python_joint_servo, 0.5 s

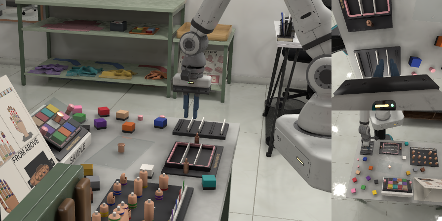R joints 35 24 129 1 27 -105, 389 -229 51, 0 1 -100, 93 -36 0, 16. Torso joints 481. Camera 744 1344 606, -16 -93 -32, -99 16 3
arm.servo_j([0.612, 0.428, 2.248, 0.018, 0.468, -1.832])
arm.gripper.move(0.016)
torso.move(0.481)

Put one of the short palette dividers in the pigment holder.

arm.servo_j([0.673, 0.458, 2.220, -0.001, 0.462, -1.878])
